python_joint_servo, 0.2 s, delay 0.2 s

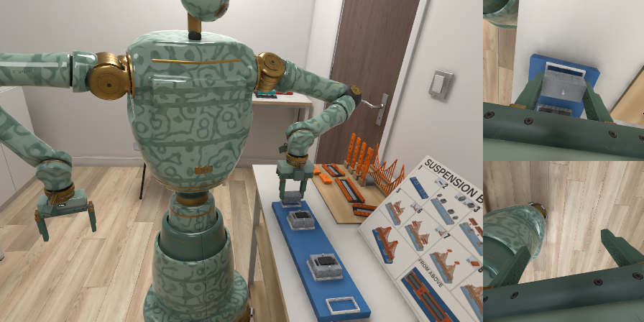R joints -6 100 -58 137 41 -47 85, 152 -398 790, 0 0 -100, 0 -100 0, 110. L joints 54 74 -87 143 78 -92 -94, 259 273 839, 2 -1 -100, 26 97 0, 57. Torso joints 327. Base. Camera 965 -249 1376, -81 38 -44, 40 92 5
right.servo_j([-0.099, 1.753, -1.012, 2.394, 0.724, -0.820, 1.481])
right.gripper.move(0.110)
left.servo_j([0.950, 1.284, -1.520, 2.490, 1.354, -1.597, -1.643])
left.gripper.move(0.057)
torso.move(0.327)
base.move(0.000, 0.000, 0.000)

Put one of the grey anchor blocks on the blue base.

left.servo_j([0.933, 1.270, -1.528, 2.467, 1.330, -1.583, -1.656])
left.gripper.move(0.054)
